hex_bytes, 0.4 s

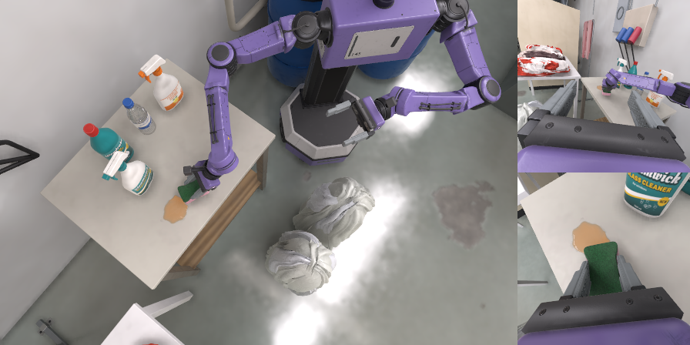R -238 1177 253, -60 75 -29, -45 -1 89, 48. L 230 943 387, -92 0 -40, -40 0 92, 94. Camera 1223, 0 97 26, 100 0 0

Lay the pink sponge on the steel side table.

8EE8129C18238077ED8138007FF7FF801800800000
